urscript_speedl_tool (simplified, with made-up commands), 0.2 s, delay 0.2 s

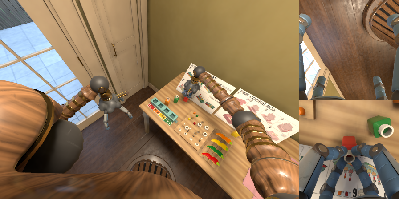R 356 828 607, 0 100 0, -20 0 98, 19, tips 0 -19 179, 20 0 179, 0 19 179, -19 0 178. L -230 666 341, 0 100 -1, 96 0 -29, 195, tips 0 110 179, 110 0 179, 0 -110 179, -110 0 179. Base. Camera 934, 0 83 56, 100 0 0

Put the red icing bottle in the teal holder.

right: speedl(in_tool([0.104, 0.012, -0.192, -0.02, -0.01, 0.12]), a=5)
right: rq_move(250)
right: set_thumb([0.000, 0.015, -0.010])
right: set_index([-0.020, 0.000, -0.015])
right: set_middle([0.000, -0.025, -0.015])
right: set_ring([0.020, 0.000, -0.015])
left: speedl(in_tool([0.000, 0.000, 0.000, 0.00, 0.00, 0.00]), a=5)
left: rq_move(0)
left: set_thumb([0.000, 0.000, 0.000])
left: set_index([0.000, 0.000, 0.000])
left: set_middle([0.000, 0.000, 0.000])
left: set_ring([0.000, 0.000, 0.000])
set_base([0.000, 0.000, 0.00])
